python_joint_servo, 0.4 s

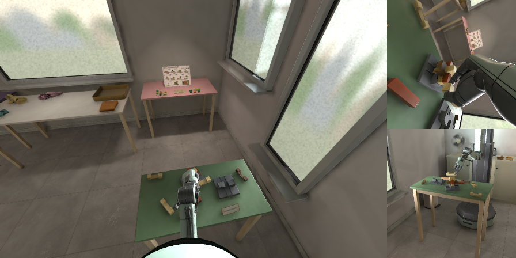R joints -1 -8 121 -12 -65 -30, 545 -47 896, 22 -48 -85, 94 35 4, 6, tips 20 36 148, 21 74 150, 7 48 77, -14 46 71. Torso joints 693. Base. Head -4 40. Camera 114 -5 1683, 76 -5 -64, -6 -100 0
arm.servo_j([-0.012, -0.148, 2.116, -0.201, -1.134, -0.518])
arm.gripper.move(0.006)
arm.move_thumb(0.020, 0.036, 0.148)
arm.move_index(0.021, 0.074, 0.150)
arm.move_middle(0.007, 0.048, 0.077)
arm.move_ring(-0.014, 0.046, 0.071)
torso.move(0.693)
base.move(0.000, 0.000, 0.000)
head.move(-0.063, 0.699)

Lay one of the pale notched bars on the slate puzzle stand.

arm.servo_j([-0.015, -0.148, 2.117, -0.211, -1.136, -0.507])
arm.gripper.move(0.000)
arm.move_thumb(0.021, 0.054, 0.143)
arm.move_index(0.024, 0.055, 0.144)
arm.move_ring(-0.014, 0.045, 0.071)
base.move(0.012, -0.001, -0.137)
head.move(-0.063, 0.702)
